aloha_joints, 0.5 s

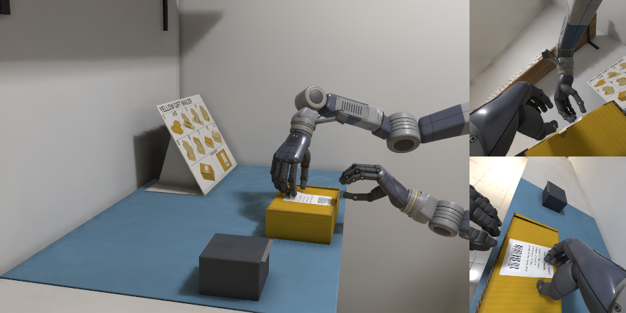R joints 18 76 -45 41 69 -82 -39, 666 -149 909, -8 -3 -100, 60 80 -8, 41, tips 15 19 124, 21 74 126, 4 76 126, -12 75 122, -27 77 109. L joints -71 16 37 85 39 23 -53, 556 -91 930, 93 -25 -26, -25 7 -96, 25, tips 15 -26 125, 21 -65 126, 4 -65 125, -12 -66 122, -28 -68 109. Torso joints 492. Base. Camera 858 1074 1253, -2 -98 -21, -100 2 1
[-1.239, 0.271, 0.649, 1.477, 0.680, 0.402, -0.932, 0.26, 0.015, -0.026, 0.125, 0.021, -0.065, 0.126, 0.004, -0.065, 0.125, -0.012, -0.066, 0.122, -0.028, -0.068, 0.109, 0.311, 1.332, -0.788, 0.724, 1.199, -1.438, -0.677, 0.43, 0.015, 0.019, 0.124, 0.021, 0.074, 0.126, 0.004, 0.076, 0.126, -0.012, 0.075, 0.122, -0.027, 0.077, 0.109, 0.492, 0.000, 0.000, 0.000]

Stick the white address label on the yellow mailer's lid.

[-1.587, 0.268, 0.983, 1.676, 1.247, 0.283, -1.567, 0.23, 0.015, -0.028, 0.125, 0.021, -0.065, 0.126, 0.004, -0.065, 0.125, -0.012, -0.066, 0.122, -0.028, -0.068, 0.110, 0.365, 1.284, -0.795, 0.917, 1.183, -1.497, -0.562, 0.43, 0.015, 0.019, 0.124, 0.021, 0.074, 0.126, 0.004, 0.075, 0.125, -0.012, 0.075, 0.122, -0.027, 0.077, 0.109, 0.492, 0.000, 0.000, 0.000]
